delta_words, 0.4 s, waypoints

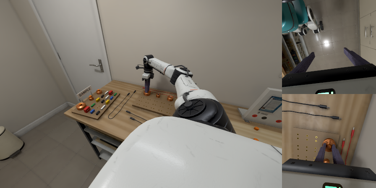R 53 438 687, 0 100 0, 39 0 92, 26. L -324 215 -298, 0 100 0, -43 0 -90, 128. Base. Head -64 35. Camera 1357, 0 57 82, 100 0 0

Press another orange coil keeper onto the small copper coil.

R right 10 up 42 near 23 tipaway 0 open 10 L right 0 B500500500 E500500
